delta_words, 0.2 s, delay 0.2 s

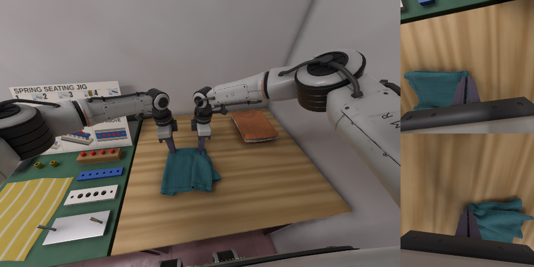R 2 498 389, -5 100 -5, 13 -5 -99, 2. L -127 496 377, 6 100 -5, -13 5 99, 5. Base. Head -7 46. Camera 1282, 0 72 70, 100 0 0

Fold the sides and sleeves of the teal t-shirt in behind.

R away 3 tipaway 0 open 12 L left 1 down 1 away 3 open 15 B500500500
